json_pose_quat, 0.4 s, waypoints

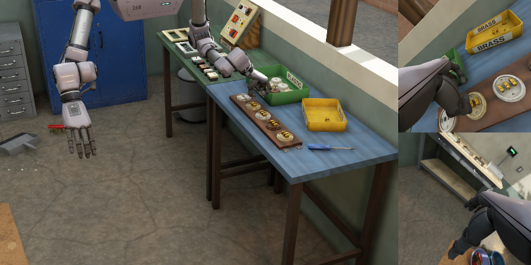R 591 -425 998, 0 0 -100, 100 0 0, 96, tips 15 -12 123, 26 105 124, 5 106 125, -16 106 122, -40 102 103. L 250 418 834, 0 0 -100, -2 -100 0, 12, tips 15 -27 108, 23 -66 110, 5 -43 74, -11 -40 66, -27 -38 59. Base. Camera 1955 -669 1820, -78 36 -50, 42 91 0
{"right": {"position": [0.591, -0.425, 0.998], "rotation": [0.000, 0.707, 0.707, 0.000], "gripper": 0.096, "thumb": [0.015, -0.012, 0.123], "index": [0.026, 0.105, 0.124], "middle": [0.005, 0.106, 0.125], "ring": [-0.016, 0.106, 0.122], "little": [-0.040, 0.102, 0.103]}, "left": {"position": [0.250, 0.418, 0.834], "rotation": [0.000, -1.000, 0.009, 0.000], "gripper": 0.012, "thumb": [0.015, -0.027, 0.108], "index": [0.023, -0.066, 0.110], "middle": [0.005, -0.043, 0.074], "ring": [-0.011, -0.040, 0.066], "little": [-0.027, -0.038, 0.059]}, "base": [0.000, 0.000, 0.000]}

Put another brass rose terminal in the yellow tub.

{"right": {"position": [0.592, -0.425, 0.998]}, "left": {"position": [0.235, 0.402, 0.792], "rotation": [0.000, -0.998, -0.070, 0.000], "gripper": 0.013, "index": [0.022, -0.066, 0.110]}}
